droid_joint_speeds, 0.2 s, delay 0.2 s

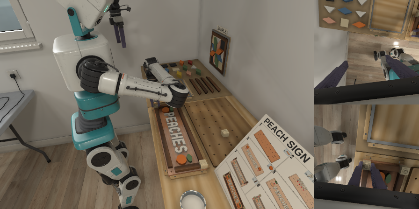R joints 67 20 -83 113 -111 97 16, 344 -32 29, 0 0 -100, 96 -28 0, 27. L joints 143 77 -104 122 -58 115 -129, 288 340 321, 0 0 -100, 0 -100 0, 128. Torso joints 383. Base. Camera 30 -865 635, 30 77 -56, 91 -41 -8

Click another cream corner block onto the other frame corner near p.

[0.10, -0.01, 0.09, 0.08, 0.13, 0.11, 0.06, 0.89, 0.02, 0.01, 0.02, 0.03, 0.02, 0.02, 0.02, 0.00, -0.001, 0.000, 0.000, 0.00]
